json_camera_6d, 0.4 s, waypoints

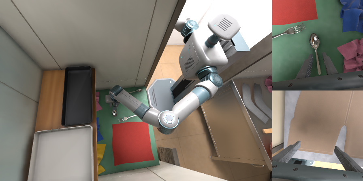R -13 -373 1173, -11 40 91, -14 -91 38, 128. L -173 114 1036, -21 40 89, -97 4 -25, 37. Base. Camera 1850, 12 -40 -91
{"right": {"position": [-0.013, -0.373, 1.173], "rotation": [-0.984, 0.080, -0.158, -0.136, -0.914, 0.382], "gripper": 0.128}, "left": {"position": [-0.173, 0.114, 1.036], "rotation": [0.134, 0.914, -0.383, -0.968, 0.038, -0.249], "gripper": 0.037}, "base": [0.000, 0.000, 0.000]}

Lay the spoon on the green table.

{"right": {"position": [-0.013, -0.373, 1.173], "rotation": [-0.984, 0.080, -0.159, -0.136, -0.914, 0.382], "gripper": 0.128}, "left": {"position": [-0.174, 0.119, 1.051], "rotation": [0.134, 0.914, -0.383, -0.968, 0.038, -0.249], "gripper": 0.037}, "base": [0.000, 0.000, 0.000]}
